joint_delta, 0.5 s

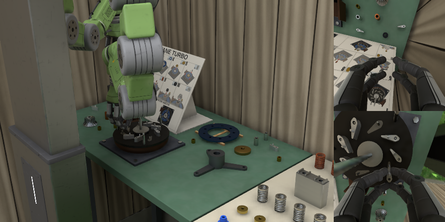R joints -67 -18 32 92 130 133 7, 210 106 87, 1 0 -100, -98 -19 -1, 1, tips 18 -9 147, 18 9 147, -18 5 146, -18 -6 146. L joints 34 -15 71 58 118 150 6, 420 429 216, 0 0 -100, -21 98 0, 13, tips 18 14 147, 18 -15 147, -18 -14 146, -18 14 147. Torso joints 839. Base. Camera -581 -1169 773, 56 72 -40, 78 -62 -3

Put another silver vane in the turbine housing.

R501499494502506491505499t500510495i500485493m500488494r500511494 Lt500500500i500500500m500500500r500500500 B500500500
